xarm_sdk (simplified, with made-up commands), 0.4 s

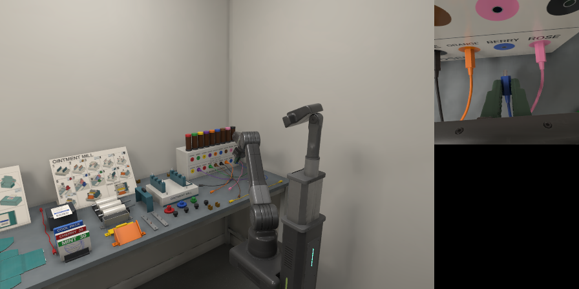R 709 -390 69, 46 1 -89, 2 -100 0, 12. Base. Camera -720 867 732, 77 -58 -27, -60 -80 -1
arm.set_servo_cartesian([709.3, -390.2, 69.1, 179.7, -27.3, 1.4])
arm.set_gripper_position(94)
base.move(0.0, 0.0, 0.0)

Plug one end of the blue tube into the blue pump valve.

arm.set_servo_cartesian([727.6, -391.6, 69.6, 180.3, -27.1, 0.7])
arm.set_gripper_position(2)
base.move(0.0, 0.1, 0.0)
